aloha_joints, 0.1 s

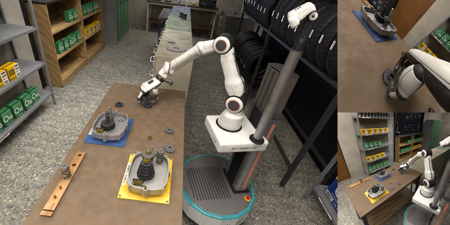R joints 38 21 112 48 41 -107, 581 -254 14, 4 2 -100, 98 20 4, 21, tips 24 36 155, 24 96 157, 9 61 105, -14 58 93, -30 56 85. Torso joints 461. Base. Camera 703 1018 839, -18 -80 -57, -98 15 10
[0.671, 0.362, 1.951, 0.842, 0.711, -1.860, 0.16, 0.024, 0.036, 0.155, 0.024, 0.096, 0.157, 0.009, 0.061, 0.105, -0.014, 0.058, 0.093, -0.030, 0.056, 0.085, 0.461, 0.000, 0.000, 0.000]

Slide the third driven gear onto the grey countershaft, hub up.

[0.672, 0.367, 1.956, 0.862, 0.703, -1.878, 0.16, 0.024, 0.036, 0.154, 0.024, 0.096, 0.157, 0.009, 0.062, 0.105, -0.014, 0.058, 0.093, -0.030, 0.056, 0.084, 0.461, 0.000, 0.000, 0.000]
